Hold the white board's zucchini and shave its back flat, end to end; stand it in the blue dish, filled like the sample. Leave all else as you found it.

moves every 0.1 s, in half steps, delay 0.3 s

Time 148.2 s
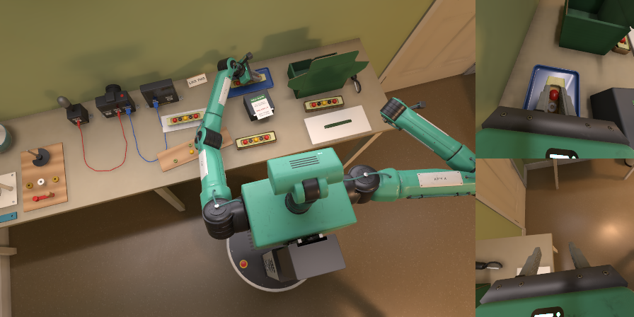C572 R673821394554582518532500405057e703770314 L522858472569571518525500403020e465821371

hold
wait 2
L500490498500500500538
L498480496
L492462495
L481444491
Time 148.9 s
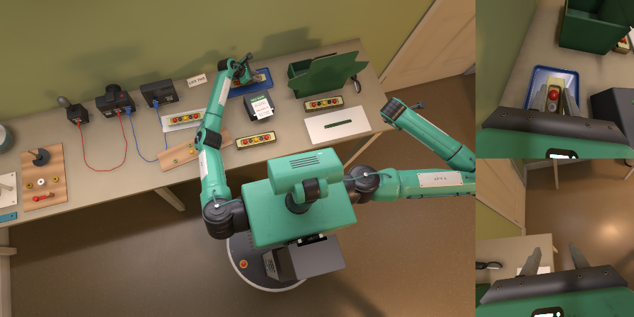C572 R673821394554582518532500405057e703770314 L522858472569570518525500403032e464821370

L461436487
L432442479
L412452475
L404460473e442500480
L412470475e452500482
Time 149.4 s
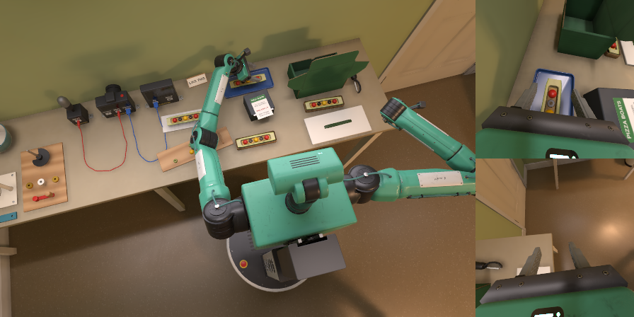C572 R673822394554582518532500405057e703770314 L516846470569571518525501403070e455819369

L428478479e463498485
L453486484
L477492492
L492496495
hold
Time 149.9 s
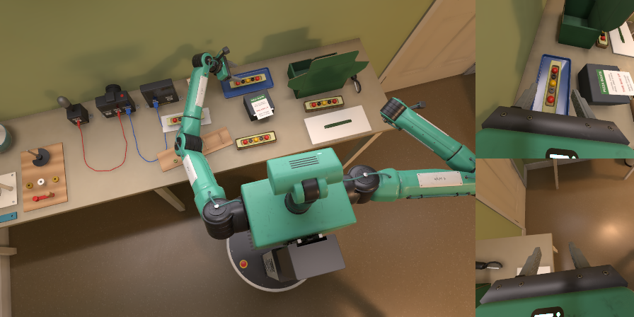C572 R673821394554582518532500405057e703770314 L494837464569570518525501403070e442820364

hold
hold
hold
hold
hold
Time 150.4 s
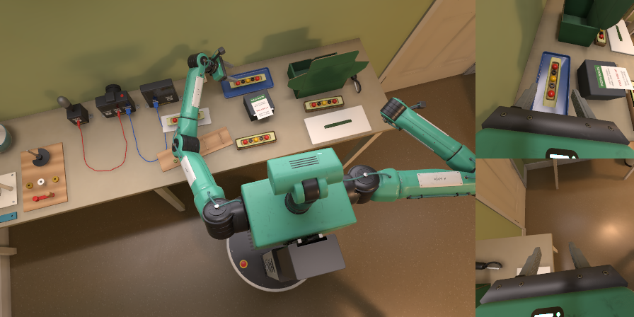C572 R673821394554582518532500405057e703770314 L492837464569570518525500403070e441820364

hold
hold
hold
hold
hold
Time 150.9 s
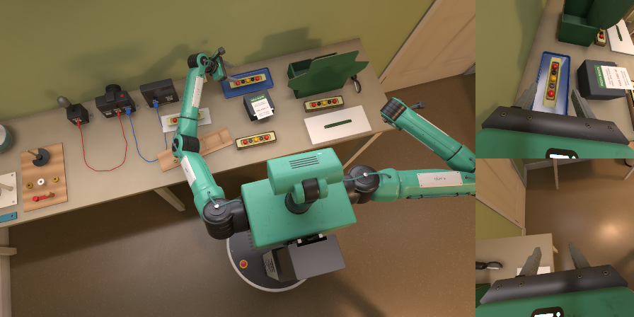C572 R673821394554582518532500405057e703770314 L492837464569570518525500403070e441820364

hold
L498498498
done
